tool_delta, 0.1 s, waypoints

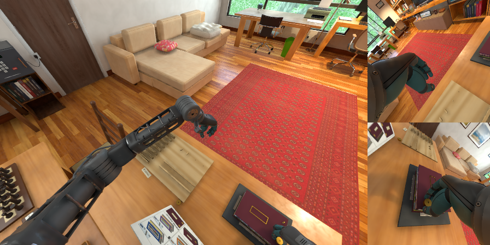R 393 745 13, 1 100 1, -46 0 89, 20, tips 15 29 124, 24 64 126, 5 63 125, -10 43 56. L 108 538 401, -3 100 -1, -90 -3 -43, 20, tips 15 -29 125, 24 -64 126, 6 -65 125, -10 -41 66. Base. Camera 819, 0 75 66, 100 0 0

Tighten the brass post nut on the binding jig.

R500500500500500477512t500493500i499508500m500507500r500499504 L500501500500500500501t500500500r500500500 B500500500
